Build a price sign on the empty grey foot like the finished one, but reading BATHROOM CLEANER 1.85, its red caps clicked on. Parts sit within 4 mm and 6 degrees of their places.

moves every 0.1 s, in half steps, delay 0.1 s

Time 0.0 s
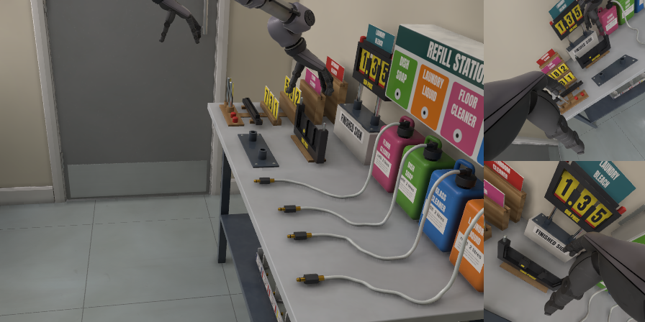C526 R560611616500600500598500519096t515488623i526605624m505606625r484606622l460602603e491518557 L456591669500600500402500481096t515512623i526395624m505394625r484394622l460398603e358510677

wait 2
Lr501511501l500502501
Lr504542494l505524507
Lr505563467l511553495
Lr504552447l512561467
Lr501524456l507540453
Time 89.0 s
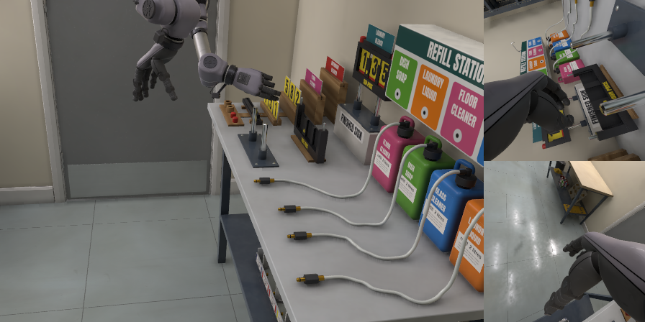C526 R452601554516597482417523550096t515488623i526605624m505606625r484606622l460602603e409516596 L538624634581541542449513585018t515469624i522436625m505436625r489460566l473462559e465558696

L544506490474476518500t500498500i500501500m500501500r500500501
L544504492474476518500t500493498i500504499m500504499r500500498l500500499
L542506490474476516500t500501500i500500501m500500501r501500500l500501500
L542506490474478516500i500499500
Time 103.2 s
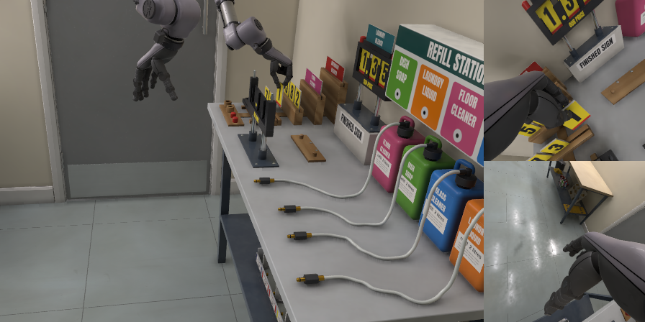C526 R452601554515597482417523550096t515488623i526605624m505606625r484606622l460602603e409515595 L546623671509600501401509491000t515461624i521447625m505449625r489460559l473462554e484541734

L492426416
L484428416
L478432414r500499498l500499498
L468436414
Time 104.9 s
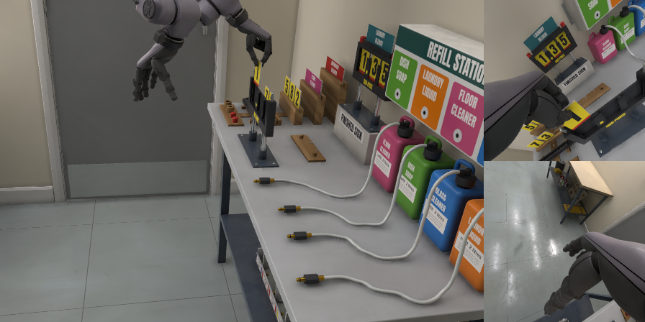C526 R452601554515597482417523550096t515488623i526605624m505606625r484606622l460602603e409515595 L522598638509600501401509491000t515461624i521447625m505449625r488458556l472461551e457556708

L500502502502504500500
L500502504502506500500
L498504502502504500500
L500508502
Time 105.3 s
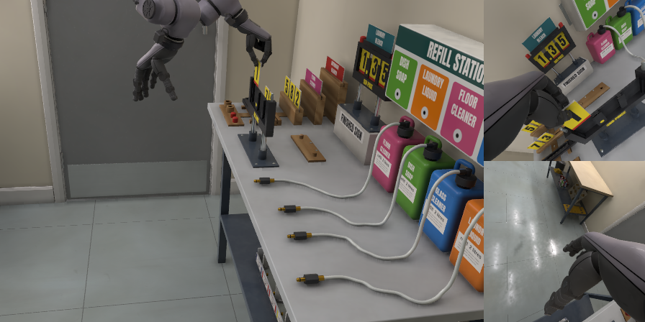C526 R452601554515597482417523550096t515488623i526605624m505606625r484606622l460602603e409515595 L522598638509600502401509494000t515461624i521447625m505449625r488458556l472461551e457555710

L500516500
L500518500
L500516500
L500510500500502500500
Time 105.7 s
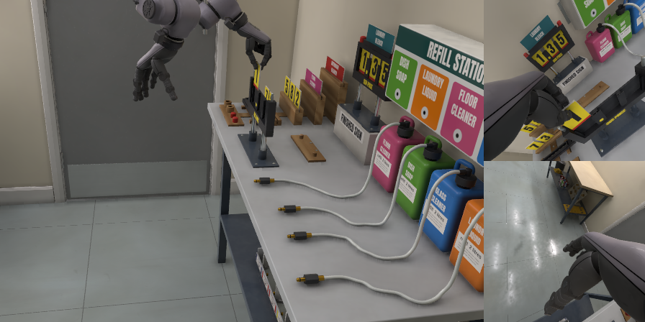C526 R452601554515597482417523550096t515488623i526605624m505606625r484606622l460602603e409515595 L522601639509600502401509494000t515461624i521447625m505449625r488458556l472461551e456555710

hold
hold
hold
L500514500
L500532500
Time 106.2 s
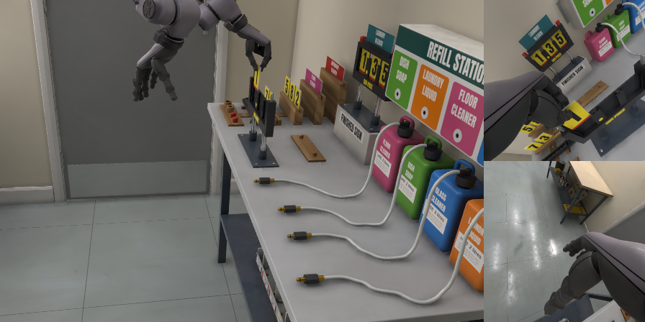C526 R452601554515597482417523550096t515488623i526605624m505606625r484606622l460602603e409515595 L522602638509600502401509495000t515461624i521447625m505449625r488458556l472461551e457555710

L500550500
L500556500t502485494i499508496m500508496r500499500l500499500
L498550500t501495499i500503499m500503499
L498534500t500501500i500499500m500499500r500501500l500501500
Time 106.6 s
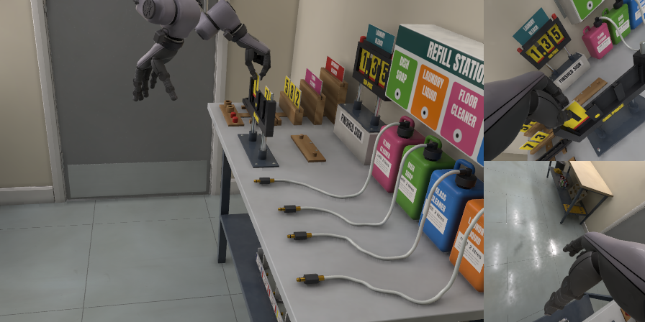C526 R452601554515597482417523550096t515488623i526605624m505606625r484606622l460602603e409515595 L522612639509600502401509495000t515461624i521446625m505449625r488458556l472460551e457555709

L500518500r500501500l500501500
Li500499500m500499500
Lt500500499i500499500m500499500
Lt500502500i500497500m500497500
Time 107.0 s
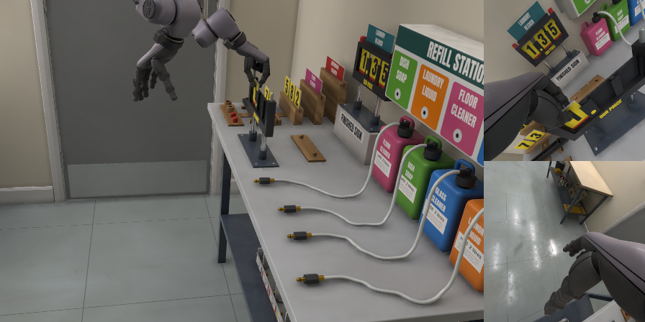C526 R452601554516597482417523550096t515488623i526605624m505606625r484606622l460602603e409515595 L522615638509600502401509495002t515463624i521445625m505447626r488458556l472461551e457556709

Lt500507500i501493500m500491499r500501503l500501502
L500500500t500508501m500491500r500501505l500501505
Lt500505500r500501508
L500498500t500501500i500498500r500501506l500501505
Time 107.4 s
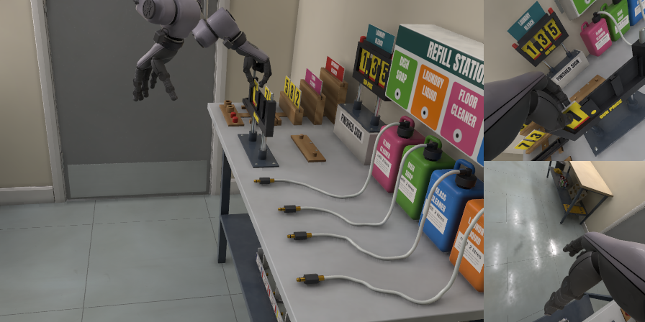C526 R452601554515597482417523550096t515488623i526605624m505606625r484606622l460602603e409515595 L522615639509600502401509495016t515470624i522438625m505438625r489459559l473462554e457556709

L500482500t500499500r500500505l500500504
L500464500l500500503
L504448504
L508442510500498500500r500500501
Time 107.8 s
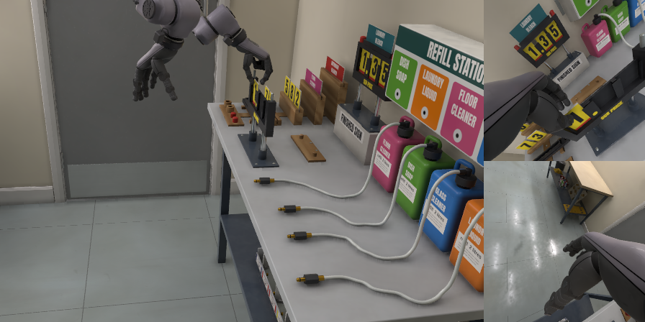C526 R452601554516597482417523550096t515488623i526605624m505606625r484606622l460602603e409515595 L522610639509600502401509495017t515469624i522437625m505437626r489460565l473462559e457555710

L518444522
L526450536
L538462556500498500500
L546474568
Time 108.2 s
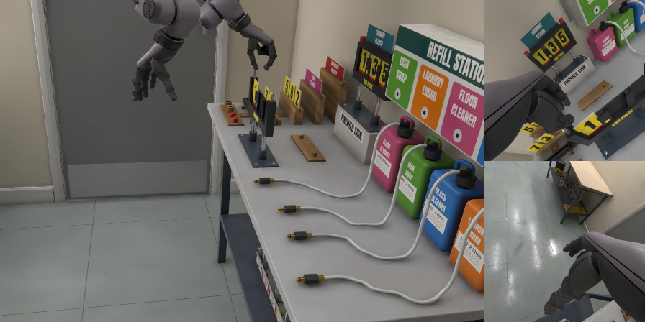C526 R452601554516597482417523550096t515488623i526605624m505606625r484606622l460602603e409515595 L526599644509600501401509494017t515469624i522437625m505437626r489460566l473462559e465552718

L554490582500498500500
L555506588
L555520594500498500500
L553530592
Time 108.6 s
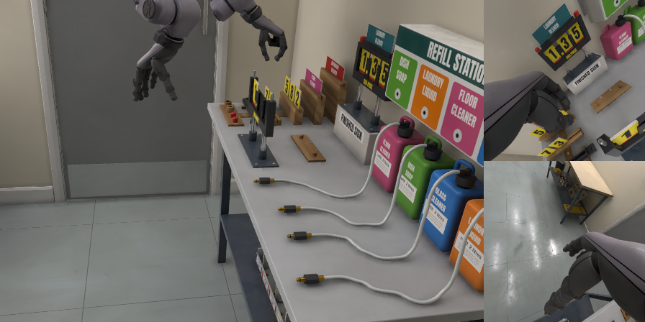C526 R452601554516597482417523550096t515488623i526605624m505606625r484606622l460602603e409515595 L537598661509600501401509493017t515469624i522437625m505437626r489460566l473462559e486536738

L549540588500498500500
L548546586
L546550586500498500500
L546554586
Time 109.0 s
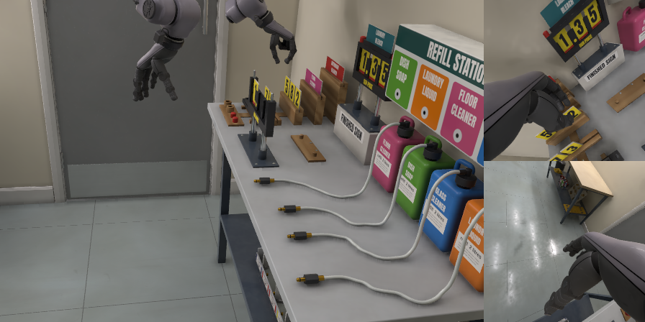C526 R452601554516597482417523550096t515488623i526605624m505606625r484606622l460602603e409515595 L547607679509600501401509491017t515469624i522437625m505437626r489460566l473462559e499521747

L544558584
L542562582500498500500
L538560576
L534556568
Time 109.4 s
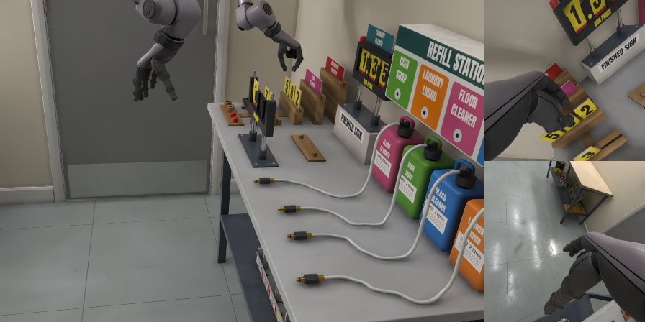C526 R452601554516597482417523550096t515488623i526605624m505606625r484606622l460602603e409515595 L556619697508600501401509490017t515469624i522437625m505437626r489460566l473462559e500519748

L524542550
L516530532
L508516516
hold
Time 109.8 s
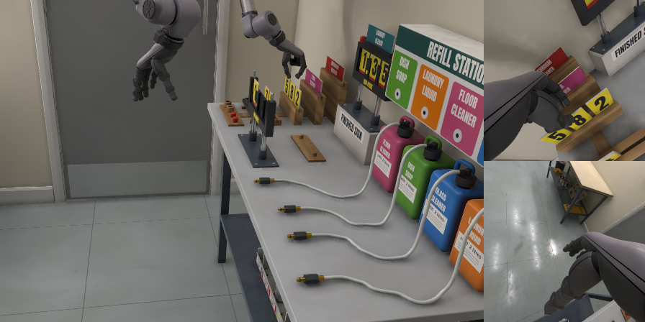C526 R452601554515597482417523550096t515488623i526605624m505606625r484606622l460602603e409515595 L561627706508600501401509490017t515469624i522437625m505437626r489460566l473462559e498522746

L500500500500498500500
hold
hold
L502516498500502500500
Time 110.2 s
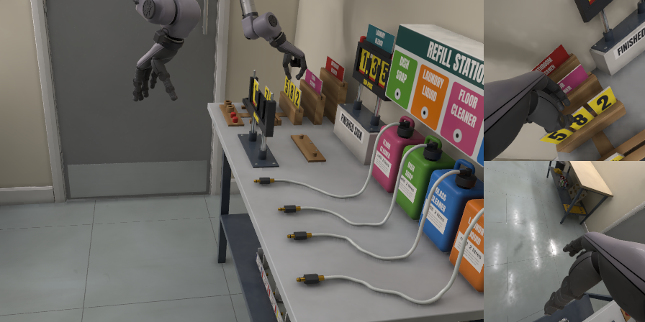C526 R452601554515597482417523550096t515488623i526605624m505606625r484606622l460602603e409515595 L561627706508600501401509489017t515469624i522437625m505437626r489460566l473462559e498522746

L504534498500504500500t500498500i500502500m500502500
L500542496t500495500i500505500m500506500
L500538498
L500522500t500495500i499505500m500506500
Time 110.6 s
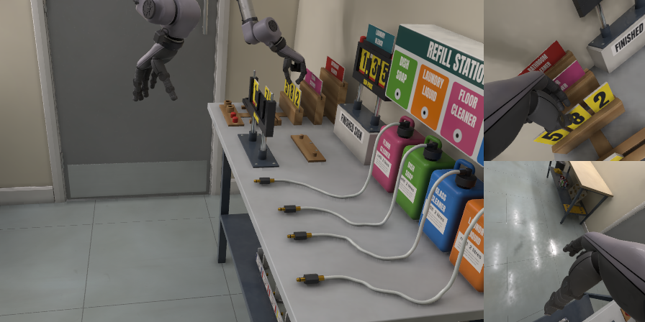C526 R452601554515597482417523550096t515488623i526605624m505606625r484606622l460602603e409515595 L561634706508600501401508491011t515467624i522440625m505441626r489460566l473462559e494529742

Lt500496500i499505500m500506500
L500500500t500496500i499505500m500506500
L500500500t500496500i499506500
Lt500496499i500503499m500502499
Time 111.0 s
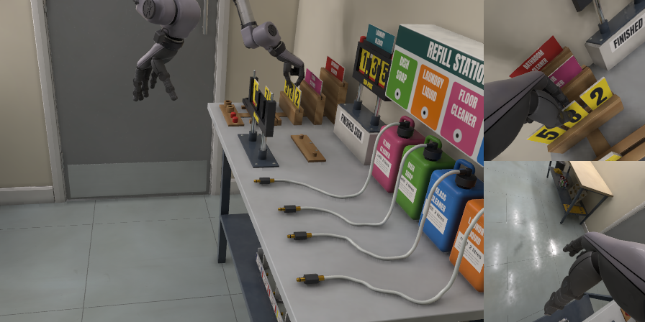C526 R452601554516597482417523550096t515488623i526605624m505606625r484606622l460602603e409515595 L561636706508600501401509491002t515463625i521445626m505447626r489460566l473462559e494530741

Lt501488495i500506497m500505496r500500498l500500499
L500498500t502480492i499509496m500509495r500500497l500500497
L502482500t503479491i499510495m500510494
L500466500i499511496m500510495r500500497
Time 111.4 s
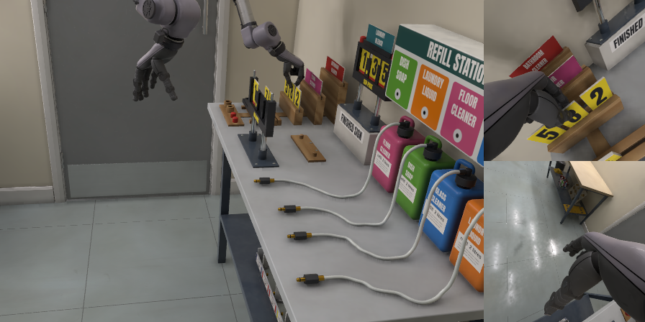C526 R452601554515597482417523550096t515488623i526605624m505606625r484606622l460602603e409515595 L561635706508600501401508491000t515461624i521446626m505448625r489460564l473462557e494529742

L494458500i499511495r500500497l500500498
L482458494l500500498
L464452482r500500497l500500498
L446440466l500499498
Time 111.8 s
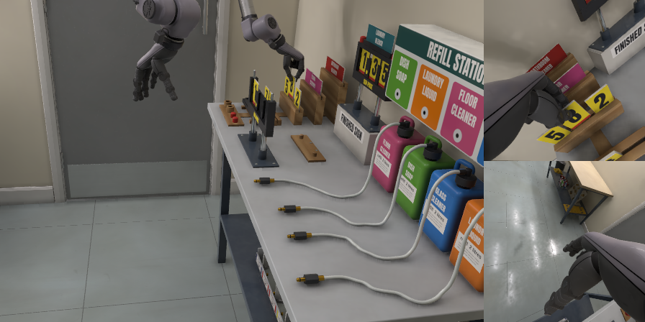C526 R452601554516597482417523550096t515488623i526605624m505606625r484606622l460602603e409515595 L559627705509600501401509491000t515460624i521446625m505448625r489460561l473462555e497521748

L440434448
L446436430r500499497l500499498
L456436414
L465440408
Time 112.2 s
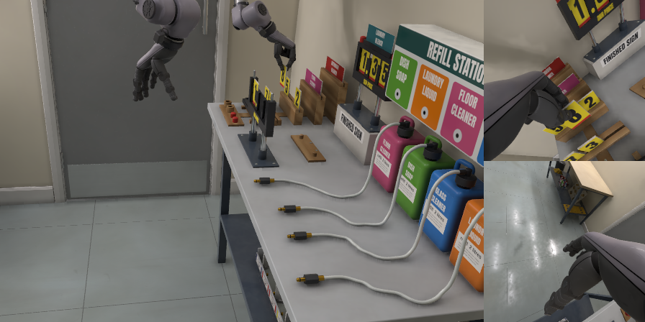C526 R452601554515597482417523550096t515488623i526605624m505606625r484606622l460602603e409515595 L548614694509600501401509491000t515460624i521446625m505448625r488459558l473461553e497517750

L475444404r500499499l500499499
L481448398
L489452394
L491456392
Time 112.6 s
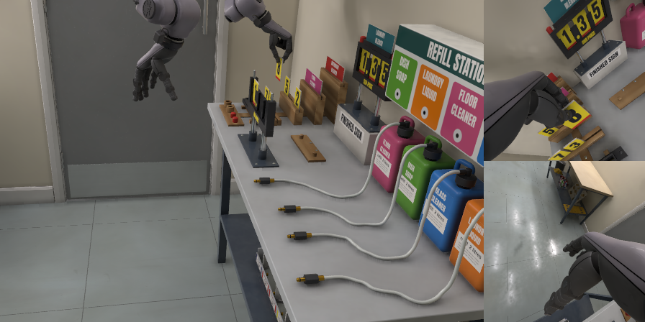C526 R452601554515597482417523550096t515488623i526605624m505606625r484606622l460602603e409515595 L543602674508600501401509491000t515460624i521446625m505448625r488458556l472460551e494528743

L491462390
L489468390
L487476390
L483482388498500498500
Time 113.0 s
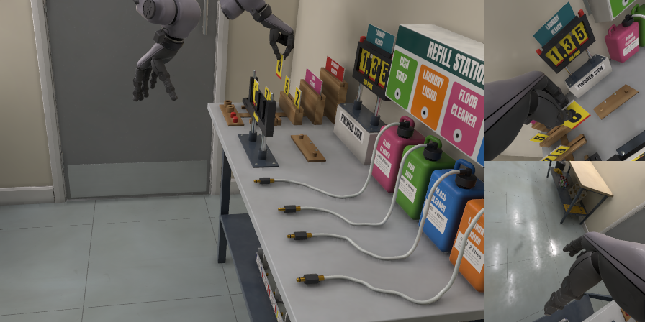C526 R452601554515597482417523550096t515488623i526605624m505606625r484606622l460602603e409515595 L541595651508600501401508491000t515460624i521446625m505448625r488458556l472460551e484547723

L471492390
L461502396
L451512406500500500500
L446518422
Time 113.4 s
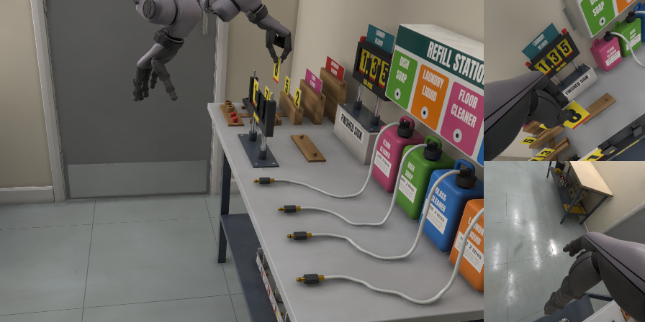C526 R452601554515597482417523550096t515488623i526605624m505606625r484606622l460602603e409515595 L534594629509600500401509491000t515460624i521446625m505448625r488458556l472460551e469558698

L452520448
L462518468
L482510486
L494504496
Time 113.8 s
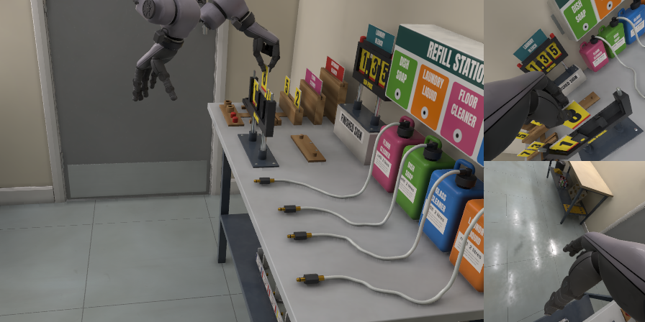C526 R452601554515597482417523550096t515488623i526605624m505606625r484606622l460602603e409515595 L525597619509600501401509491000t515460624i521446625m505448625r488458556l472460551e459559689

hold
hold
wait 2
L500500502
L500502502
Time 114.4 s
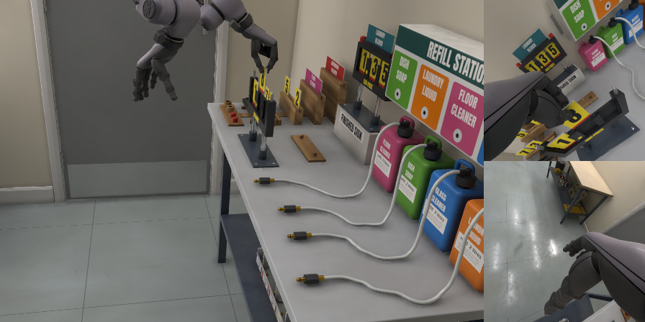C526 R452601554516597482417523550096t515488623i526605624m505606625r484606622l460602603e409515595 L525597619509600500401509491000t515460624i521446625m505448625r488458556l472460551e459559689

hold
hold
hold
L502502500504502500500
L502506498506504502500
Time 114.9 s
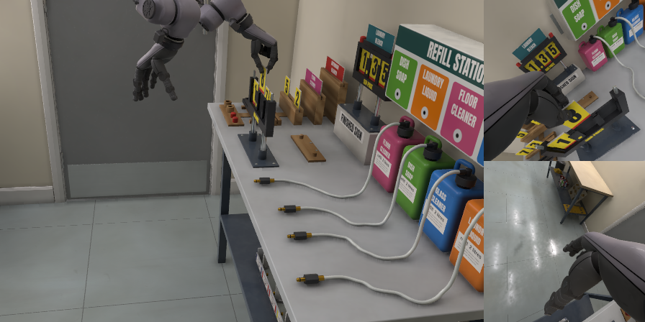C526 R452601554515597482417523550096t515488623i526605624m505606625r484606622l460602603e409515595 L525598619509600500401509491000t515460624i521446625m505448625r488458556l472460551e459559689

L502510498
L500514500
L500518500
L500516500
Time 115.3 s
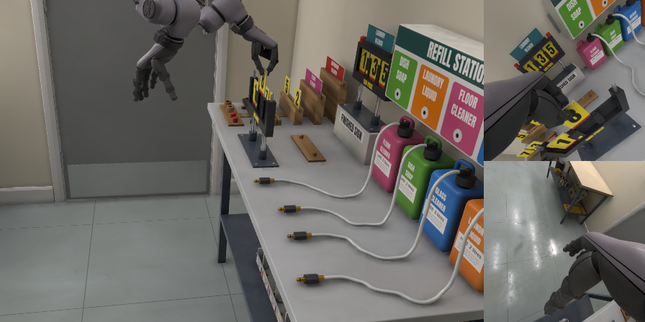C526 R452601554515597482417523550096t515488623i526605624m505606625r484606622l460602603e409515595 L526600619508600503401508493000t515460624i521446625m505448625r488458556l472460551e460559689

L500510498
hold
hold
hold
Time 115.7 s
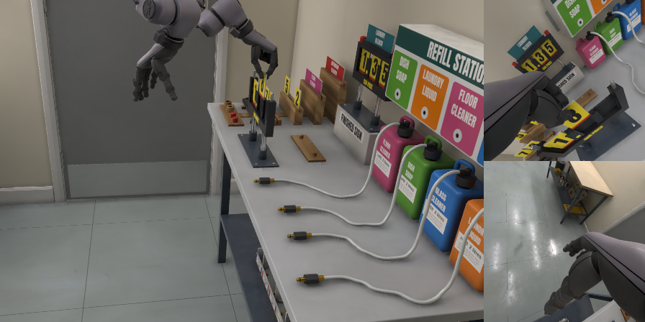C526 R452601554515597482417523550096t515488623i526605624m505606625r484606622l460602603e409515595 L526602619508600503401508493000t515460624i521446625m505448625r488458556l472460551e460559689

hold
L500514500
L500532500
L500548502
L500556502t501485495i499509497m500507497r500499500
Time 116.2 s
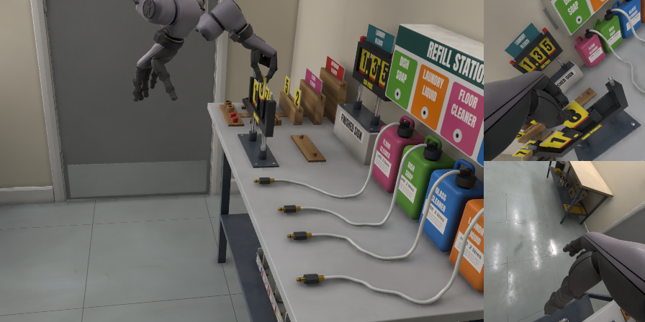C526 R452601554515597482417523550096t515488623i526605624m505606625r484606622l460602603e409515595 L526607619508600503401508493000t515460624i521446625m505448625r488458556l472460551e460559689

L500550500t500495498i500503499m500502499r500499500
L500534500t500501500i500499500m500499500r500501500
L500516500r500501500
L500506500i500499500
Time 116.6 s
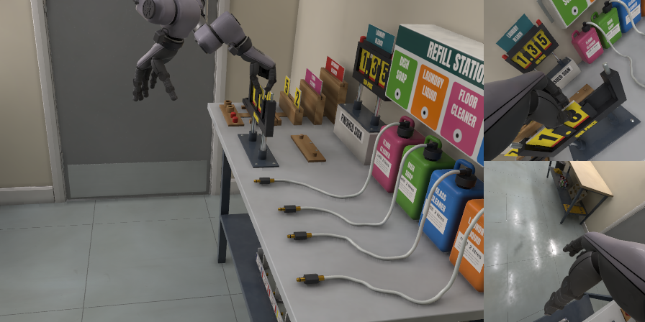C526 R452601554515597482417523550096t515488623i526605624m505606625r484606622l460602603e409515595 L526615619508600503401508493002t515462624i521445626m505446626r488458556l472460551e460559688

Lt500501500i500499500m500499500
Lt500503500i500497500m500497500
L500500500t500507500i501493500m500491500r500501503l500501502
Lt500507500r500501505l500501504
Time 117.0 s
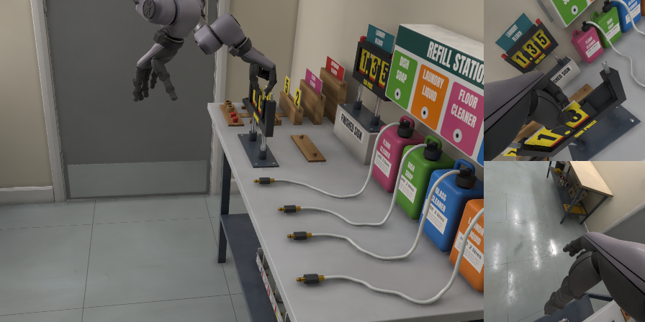C526 R452601554515597482417523550096t515488623i526605624m505606625r484606622l460602603e409515595 L526615619508600503401508493008t515465624i521442625m505443626r488458557l472460552e460559688

Lt500504500r500501507l500501504
Lr500501506l500501505
Lr500501505l500501504
L500490500l500501503
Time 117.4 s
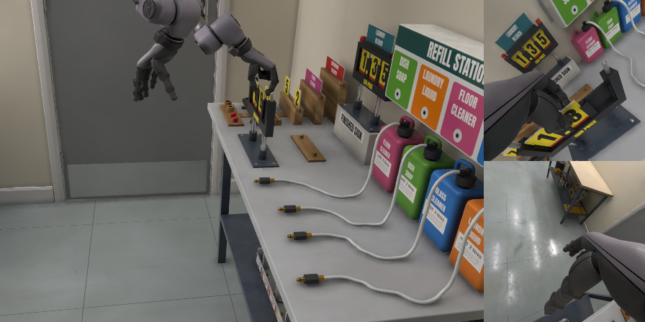C526 R452601554515597482417523550096t515488623i526605624m505606625r484606622l460602603e409515595 L526615619508600503401508493017t515469624i522437626m505437626r489460564l473462558e460559688

L500472500
L500456502l500500501
L502450508
L506448524
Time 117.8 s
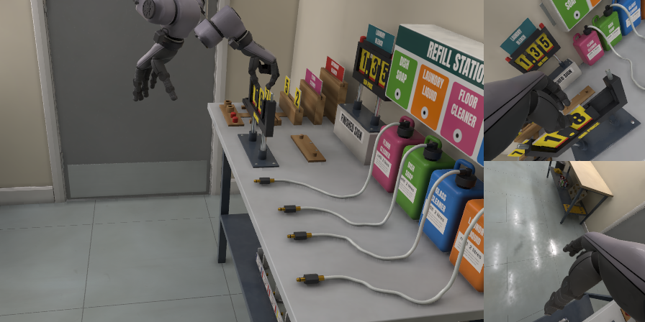C526 R452601554515597482417523550096t515488623i526605624m505606625r484606622l460602603e409515595 L526608619508600502401508493017t515469624i522437626m505437626r489460566l473462559e460559689

L512448542500498498500
L518456566
L524466586
L529480600
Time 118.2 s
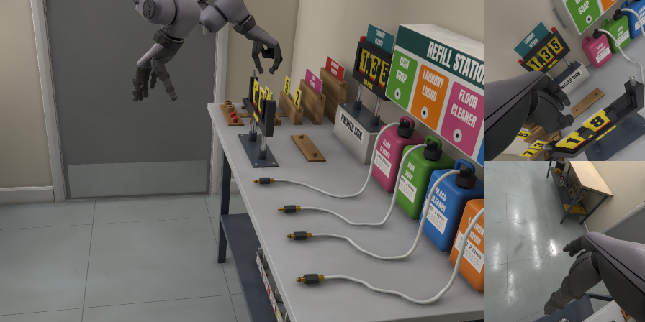C526 R452601554516597482417523550096t515488623i526605624m505606625r484606622l460602603e409515595 L529599631509600502401509492017t515469624i522437626m505437626r489460566l473462559e464557702

L533492608
L533506610500498500500
L533514610
L533520608
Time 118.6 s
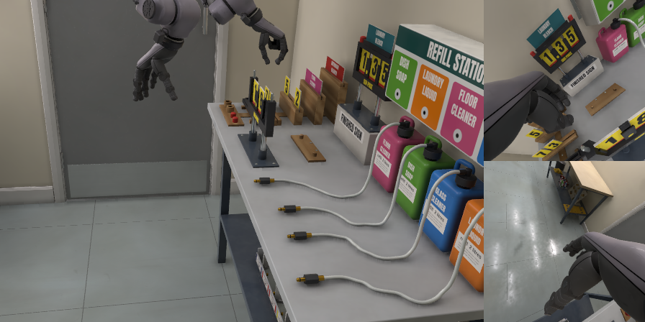C526 R452601554516597482417523550096t515488623i526605624m505606625r484606622l460602603e409515595 L536599654509600502401509491017t515469624i522437626m505437626r489460566l473462559e478546727

L533524606
L533530604
L533534604
L533536602
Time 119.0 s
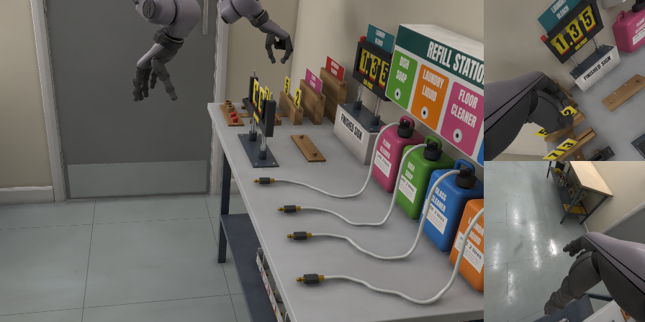C526 R452601554516597482417523550096t515488623i526605624m505606625r484606622l460602603e409515595 L542605675509600502401509491017t515469624i522437626m505437626r489460566l473462559e492527745

L531538602498498500500
L533542604
L531544602
L531544600
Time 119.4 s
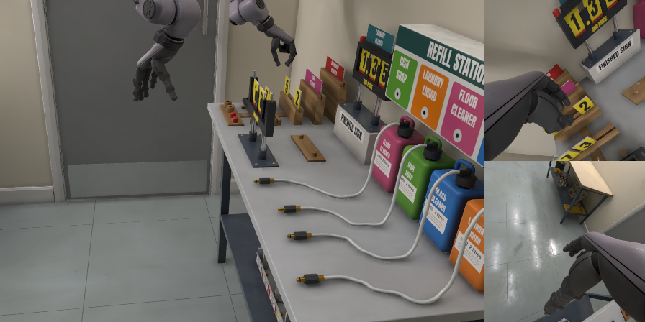C526 R452601554516597482417523550096t515488623i526605624m505606625r484606622l460602603e409515595 L549613696509600501401509490017t515469624i522437626m505437626r489460566l473462559e499514751

L531546598
L531548598
L529546590
L524538574
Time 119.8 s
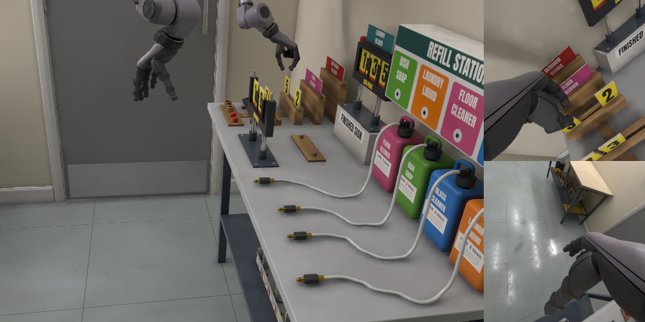C526 R452601554516597482417523550096t515488623i526605624m505606625r484606622l460602603e409515595 L556623716509600501401509490017t515469624i522437626m505437626r489460566l473462559e499512753

L518528552
L508518530
hold
L500502504
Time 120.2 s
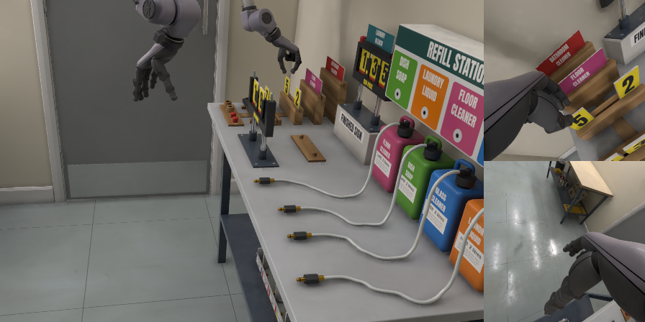C526 R452601554515597482417523550096t515488623i526605624m505606625r484606622l460602603e409515595 L558627724509600501401509490017t515469624i522437626m505437626r489460566l473462559e497514752

hold
hold
L504518498
L506536496i500503500m500503500
L504546496498502500500t500496501i499506500m500506500
